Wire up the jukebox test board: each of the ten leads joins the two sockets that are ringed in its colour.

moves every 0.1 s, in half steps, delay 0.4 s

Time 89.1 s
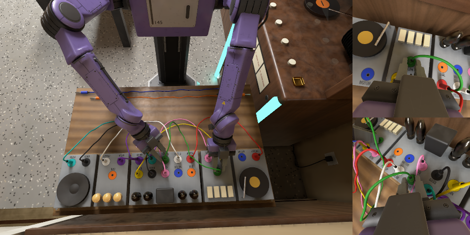C568 R489677281552570452433499426022e416593364 L544677271504576436400500494022e551583372

R395426594522478562500e486414580 L544422622544538443500
R387442599524476567500 L550438630549538440500
R382456602524476567500 L554456636552538439500
R377470605526476568500 L557470639556538440500
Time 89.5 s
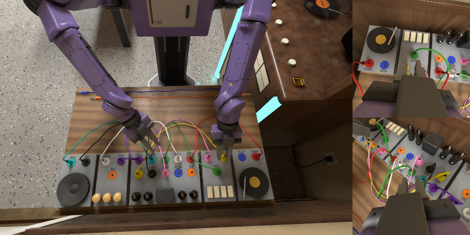C568 R479663290545578457437495423022e411578375 L547663282509580441401513503022e560569382

R374484608526476568500 L561484640557538443500
R374494608525476570500 L563496641560538446500e511476542
R376506608525476570500 L563508641563538449500e510482533
R376518606525476570500 L563520641564538452500e507488523
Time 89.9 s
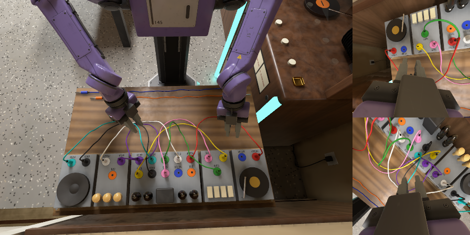C568 R459653308516595474453484413022e410567387 L556653305528588461416542533022e566561393

R379532605525476570500 L564534637566540454500e502494513
R379544603525476570500 L561546634567542457500e498500499
R384558601525476570500 L559560627568542459500e494508481
R391570594524476567500 L555574619569544464500
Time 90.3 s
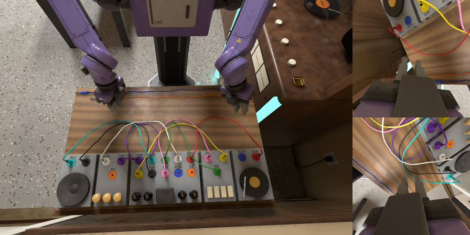C568 R442653323487598485469482407022e413560396 L565653324545587479436548560022e568557400

R402588586524476567500e592516444 L551592606568546466500
R414606575524476567500e614546409 L544608590568548468500
R434616560521480558500e616570393 L532614570555542474500
R455614542515486539500 L522610547537528483500
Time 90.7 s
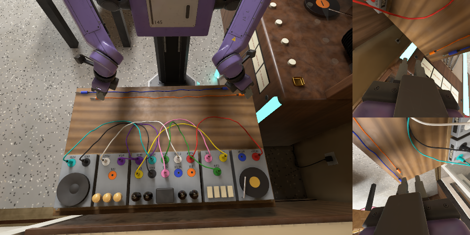C568 R424660340453588494487487402022e421556398 L575661345562578496463534587022e567558398

R472594527 L511592529
R486568516 L505566516
R493540508 L501538509
R499520504
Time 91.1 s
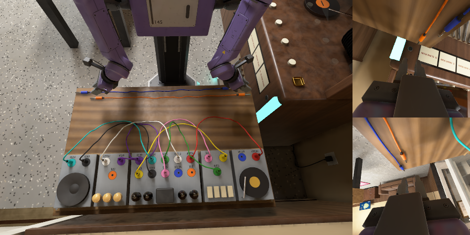C568 R411677351427568497502498400022e438565382 L582677359575566504490505599022e562567385

L499508502
hold
hold
hold
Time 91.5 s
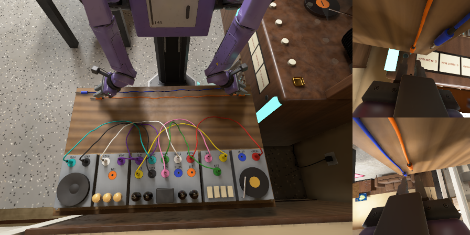C568 R408687354423564497504500400022e442572376 L583688362577564504494500600022e559573379

R499518496500496500500 L501516498500502500500e506514487
R498534493500494500500 L502532494502504501500e503526478
R498542493 L502540494
R499540496 L501536496
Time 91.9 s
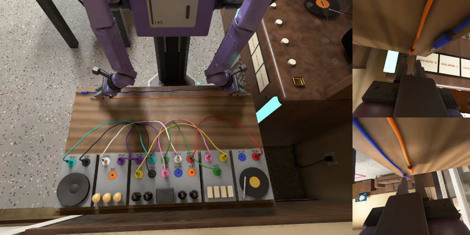C568 R408688354423564497504500400022e442572376 L583689362577564504494500600022e559574378

R499528497 L501526498
R500518500 L500516500
hold
hold
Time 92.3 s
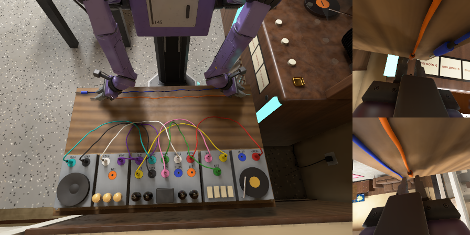C568 R408694353423564495506500400022e444576372 L583694361577564504496499600022e559578375

L500502500
R500502500500500500478 L500502500500500500478
hold
hold
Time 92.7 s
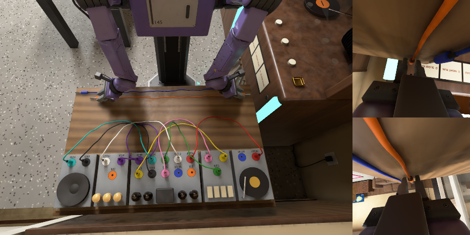C568 R408696353423564495507500400022e445578371 L583696361577564504496500600022e558580374

R499502502501500498500 L499500502
hold
hold
hold
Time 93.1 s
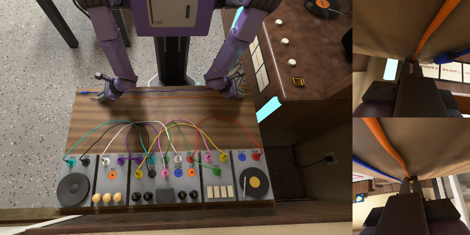C568 R408696352423564495507500400012e445578371 L583696361577564503496500600012e558580374

R504482501 L494482498
R509462497499502497500e484466524 L487462496499500502500
R520434492490508491500e466438546 L468434489499500515500
R528416486482518479500 L447416482499500527500
R540408475474528470500 L416408468498500546500e586428583
R552408464470534465500 L389408453496500558500e599446581
R561418455468536462500 L364418440496500568500e599472564
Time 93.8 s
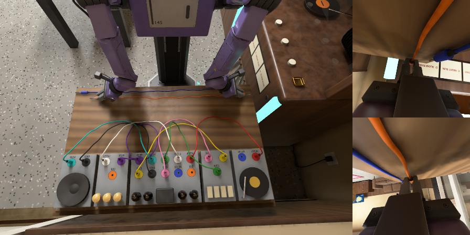C568 R409691352425565495506499400012e443574374 L581691360575566503496500600012e560575377

R564428445470534463500 L351428429495500572500e586498539
R565440437470534465500 L343438421496500575500
R566446429468534464500 L342446412496500577500
R564450416466538461500 L350448400496500577500
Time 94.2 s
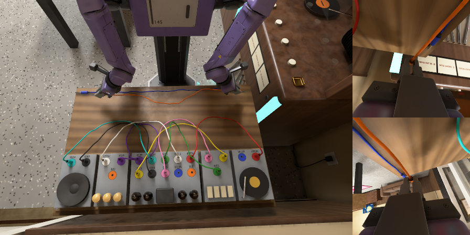C568 R415678348434575495490485402012e433561387 L568678356558581503496500600012e574566389

R561450400464540456500 L361450386496498577500
R554450383461544453500e464508494 L381450370494492576500e541574452
R547452370458546450500 L404452357492482575500
R538454361456546449500 L431456351489468572500
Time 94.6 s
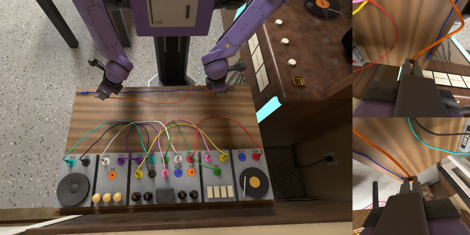C568 R426668338449586492468473409011e428558392 L543669344522598501496499600012e583569389

R530458358456546449500 L457460351486454567500
R523462362457544452500 L476464357482442559500
R515466366459544453500 L487468361480434554500
R512468367458544455500e485532463 L493472363478430547500
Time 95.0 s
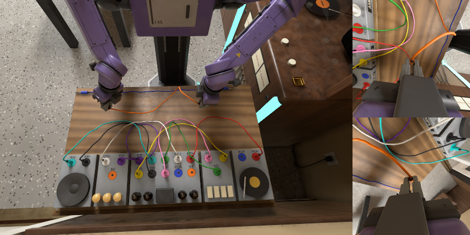C568 R434661319469594482440467428011e423560390 L524661324481598499492499600012e588580382

R511472365458544455500e490536459 L495476361479428539500
R512478356457544452500e501542452 L498482354483426526500
R513492353456546449500e514548444 L499494350489426513500
R510534368460542455500 L500534367494432506500
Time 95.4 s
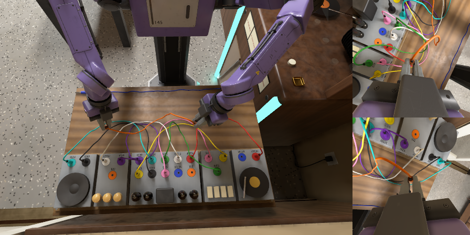C568 R438654295489593464414473457011e420564385 L519654299452585477458500591012e590587379

R507578395466536463500 L499578394497442501500
R505606434477522475500 L501606433497460501500
R505608466 L502608463498478499500
R504586489493504496500 L503586486
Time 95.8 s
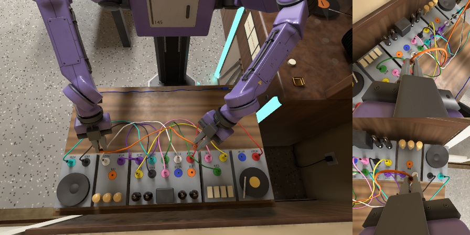C568 R440652275500585447403488481011e421572377 L519652279455577456429499571012e580587373

R501558498 L501560498
R501532503 L499534502
L499516502
hold
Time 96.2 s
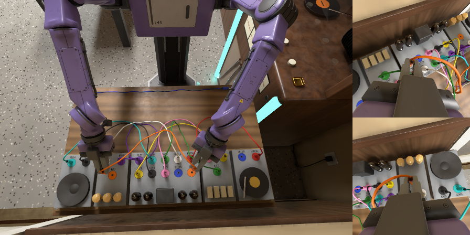C568 R440667263504577436400500494011e427581369 L518667267465577447416499554012e570594367

hold
hold
hold
R500506500 L502508501
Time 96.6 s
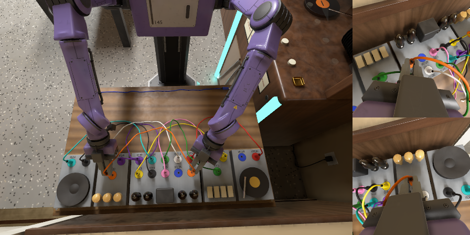C568 R440672264503576436400500495011e428582367 L518672267466577446416500554012e569595367

R498514499 L502516501
R498522499 L503522499
R500528500 L501528498
R499538502 L500538500
R499550502 L500550500
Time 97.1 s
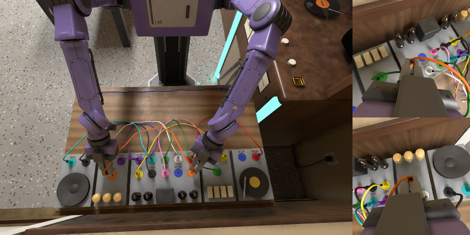C568 R440674264503577436400500495011e428583367 L519674267466577446416500554012e569596366

R499556502 L500556500
R499566502 L501564503
R500564500 L500562500
R500568500 L500568500
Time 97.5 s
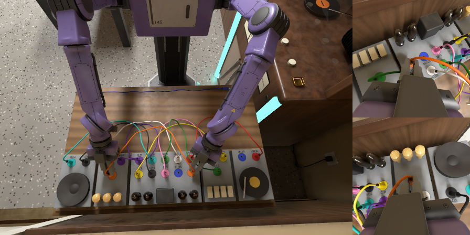C568 R440678264503576435400500495011e430585365 L519679267465576445416500554012e569599365

R500566500
R500546500 L501544498
R500520500 L500520500
R500502500 L500502500
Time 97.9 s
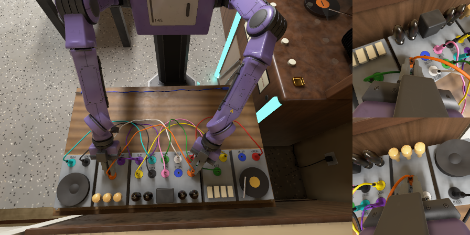C568 R440683264503574433400500495013e433589363 L519683267465574443415500553013e568602364

R500498500 L500498500
hold
hold
hold
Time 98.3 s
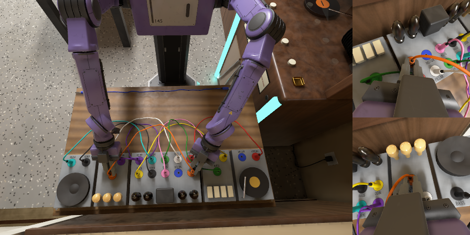C568 R440683264503575434400500495012e433589364 L519683267465575444416500553012e569602364

hold
hold
R500498500501500498510 L500498500500500500510
hold
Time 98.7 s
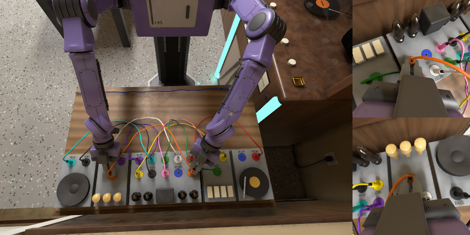C568 R440683264503576436400500495012e431588364 L519683267465577446416500554012e568601365

hold
hold
R500500500 L502498501
R500488506 L504488506
R497470514 L506470513e520478511
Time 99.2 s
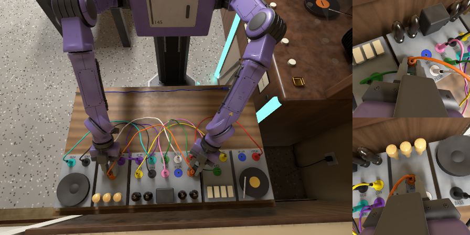C568 R440683264504576436400500495022e431588364 L519683267465577446416500554022e568601365

R492442529 L513442525e526450523
R487418544501498504500 L522418543501502498500
R477400568511492516500 L532400568508508488500
R464394589523484533500 L541394592515514475500
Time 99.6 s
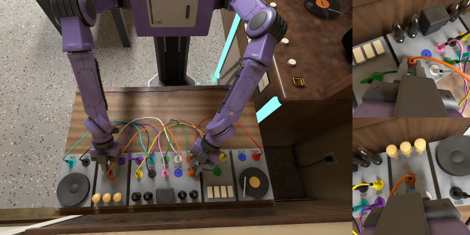C568 R440681264504577436400500495022e430586365 L519681268465577446416500554022e569600365

R451402608535476547500e458416581 L550402611523522461500
R441414622542470556500e461428580 L553414625528528453500
R432432629550468559500 L558434635532530447500
R426448634554466560500 L560448642535532446500
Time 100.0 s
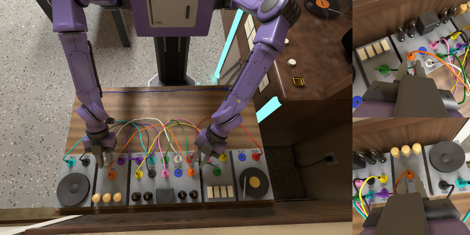C568 R437667273500579439401494491022e428574374 L524667277468580449417503556022e575586372

R422464639556464559500 L562464649535532446500
R422476641557462557500 L564476652535532444500e499442567
R419490644560460556500 L564490656535532444500
R417500643560458554500 L564502656536532442500
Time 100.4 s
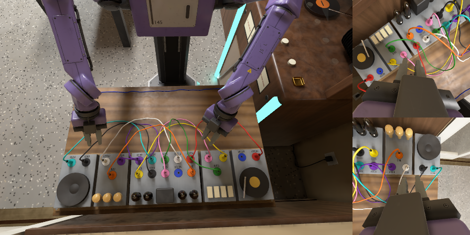C568 R427655293483589459410469471022e422563386 L532655297484593466429514569022e577571384

R415514642561456550500e494482538 L564516656536532442500
R416524639560454547500e492486531 L563526654536532442500
R417538637559452545500e492490523 L562538651535532444500
R421550632558448542500e499494510 L561550647533532444500
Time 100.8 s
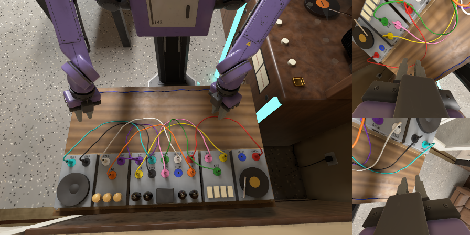C568 R413653318459590483434458438022e421558395 L544653324512598485450519585022e577562395

R424566627558446540500e506502494 L559566640533532444500
R431582618556442540500e514512469 L556580630533532444500
R438600606554440539500e528528435 L548600617535530444500
R450614589549442535500e540548406 L539614599532528447500
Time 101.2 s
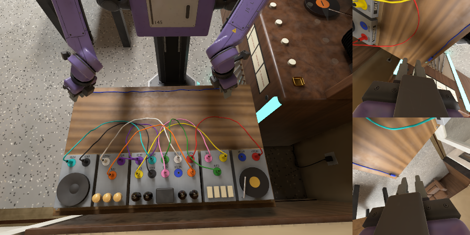C568 R400659340441581497463470412022e420556400 L554659348540592497472515595022e572557402

R463614566536456525500e539564395 L529616573525522462500
R477606543521474513500e530570403 L518606548
R488580523e518560428 L510580527
R496554513e509544453 L506554515
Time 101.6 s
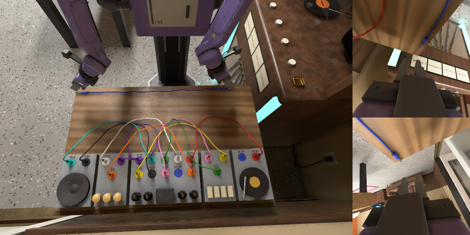C568 R391675356426567497498494400022e424559392 L561675366566575503491504599022e556559395

R500528506e504524476 L502530507
Re501512490
hold
hold
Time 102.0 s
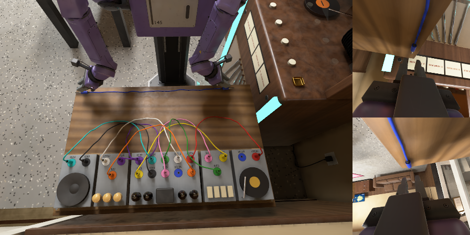C568 R389687360424564496506500400022e427569378 L563687370571571504495500600022e545568385

hold
R501518498 L501516498
R501534496499500502500 L501532496
R499542496 L501540496
R499538496 L501538496e489532475
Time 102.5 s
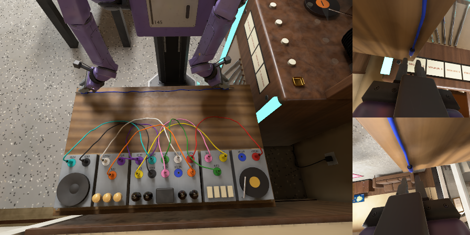C568 R389688361424565496506500400022e428570377 L563689370570571504495500600022e545570384

R501528498 L501528498e501524479
L500518500e510518482
R502508501 L500508500498500499500e510510489
hold
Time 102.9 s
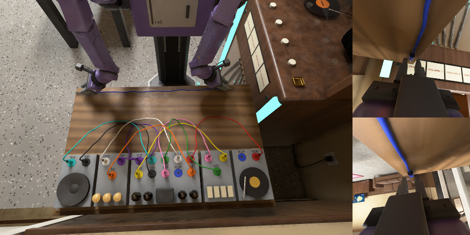C568 R389694360423564496506500400022e429575372 L563695370570571504495500600022e542574380

hold
R500502500500500500478 L500502500500500500478
hold
hold
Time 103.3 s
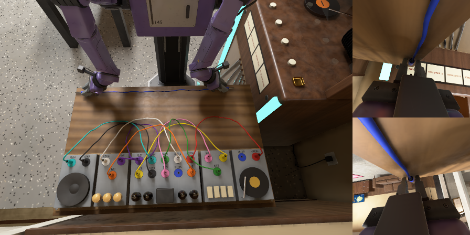C568 R389696360423564496506500400022e430577371 L563696370571571503495500600022e544576378

hold
hold
hold
R507484498 L498484499
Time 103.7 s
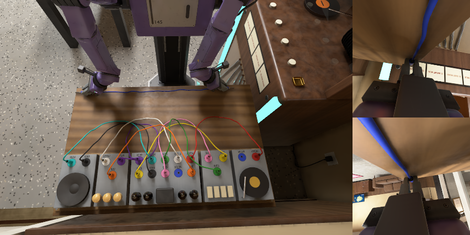C568 R389696360423564495506500400012e430577371 L563696370571571504495500600012e544576378

R518464497e497466528 L495464496497500501500
R542440495501500492500e488438555 L492440493492494510500
R568424493502500482500e472422577 L491424489487488521500
R602420485502500467500e453416596 L496420480484484528500
R630422478502500454500e438428599 L499424470481484532500
R650432472503500446500e429450586 L502434463482484530500
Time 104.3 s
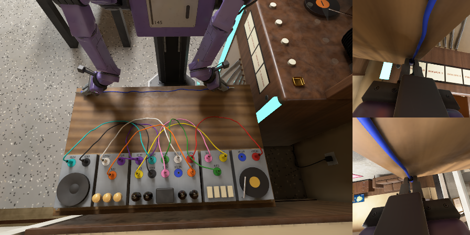C568 R391692360424565496506500400011e429573374 L563692369570572503494501600012e546572381

R664440468504500442500e430474565 L506442458485486527500
R671450466505500441500e435494537 L506452456485486525500
R676456464506500439500e445510513 L509460454486488523500
R681462461504500438500e454520491 L511466453486488523500
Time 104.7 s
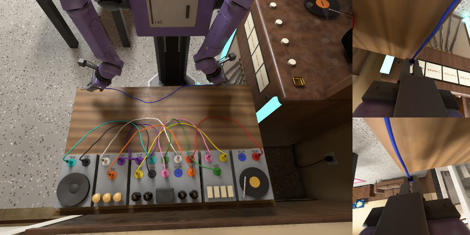C568 R406681357436577496506500400011e422561389 L562681366558581502486508599012e561561392

R682466459504500438500e465530473 L512470451486488523500
R680468452504500438500 L514470446484486524500
R678468445504500436500 L513470441483486526500
R673468435504502436500 L514468431482484530500
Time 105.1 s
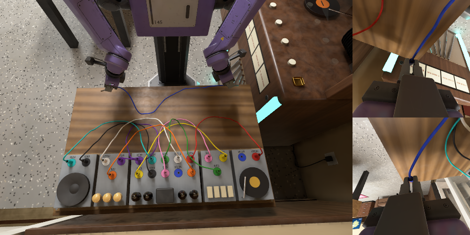C568 R437672351467594498505500400011e413561394 L563672358545589498476514596012e573558400

R667466423504506436500 L513468424480484534500
R658464405502518437500 L514466412477480537500e574530518
R644462390498534436500 L514464401474478540500
R624462375495548437500 L515464391473476544500
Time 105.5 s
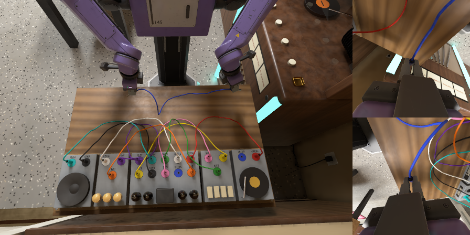C568 R465667342499600500506500400011e410567387 L565668349532595493466518592012e583559404

R601462361490558440500 L513464384472474547500
R574464352487564443500 L512466380469474549500
R555466346483568448500 L511466377468472551500e561558489
R541468337484570459500 L511468373466472552500e557564481
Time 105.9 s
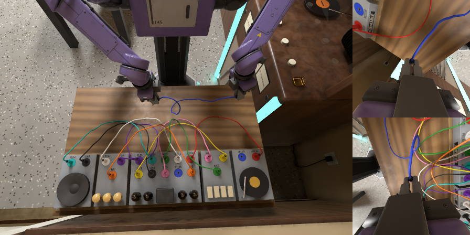C568 R489661326532595497492500400011e412575377 L567662334512598484452520585012e594564406

R535468330486572472500 L509470366465470556500
R531474325490570486500 L511476358464470558500
R530488327494566494500 L512488355464468558500
R523530349497554497500 L512526369468470553500
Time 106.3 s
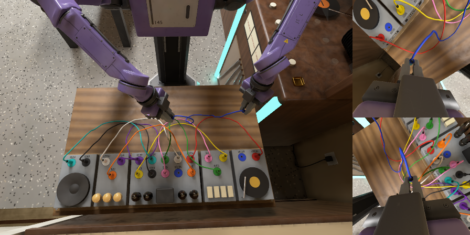C568 R498656306551583478462499408011e416580372 L568657317492595471437518575012e603573404

R516576383496542499500 L508568393471476543500
R507604427498528499500 L506592430480484529500
R502608461 L502594463
R501584485 L500572487
